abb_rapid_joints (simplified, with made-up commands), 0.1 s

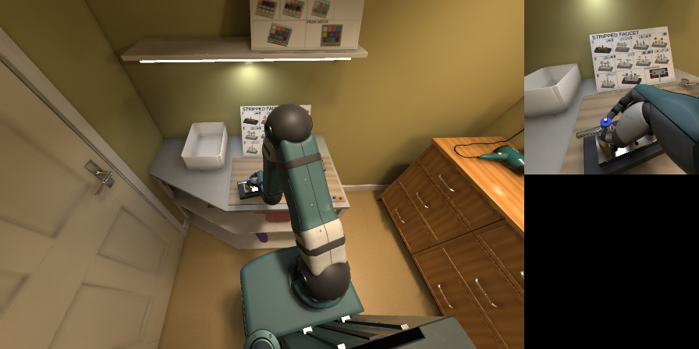R joints -8 41 137 -56 60, 545 108 106, 43 59 -69, 82 -58 1, 12, tips 15 27 124, 16 64 124, 7 45 63. Torso joints 655. Base. Head -12 52. Camera 15 157 821, 61 -13 -78, -21 -98 0
MoveAbsJ [-8.4,41.1,137.0,-55.5,59.9], v10, fine, tool0;
g_MoveTo 12.1;
Set_thumb [15.0,27.3,123.9];
Set_index [15.5,64.2,124.4];
Set_middle [6.8,44.7,63.0];
Set_torso [655.4];
Set_base [0.0,0.0,0.0];
Set_head [-12.1,51.6];

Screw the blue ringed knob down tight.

MoveAbsJ [-9.0,33.2,131.0,-28.0,35.0], v1500, fine, tool0;
g_MoveTo 11.7;
Set_thumb [14.9,28.2,124.5];
Set_index [15.4,63.9,124.9];
Set_middle [6.8,44.8,63.0];
